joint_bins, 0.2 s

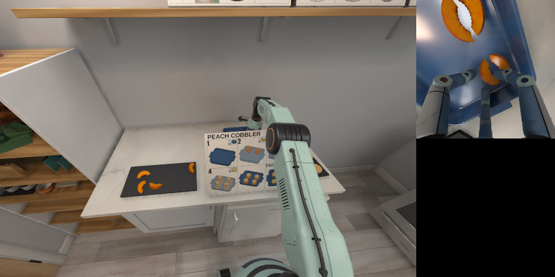R joints 11 63 40 2 65 46, 708 -138 33, 13 0 -99, 52 -85 7, 37, tips 0 -27 147, 23 13 147, -23 13 147. Torso joints 309. Base. Camera 52 202 656, 72 -7 -69, -9 -100 0

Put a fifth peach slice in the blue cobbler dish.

123 109 153 128 106 136 74 128 128 128 128 128 128 128 128 128 128 128 128 128
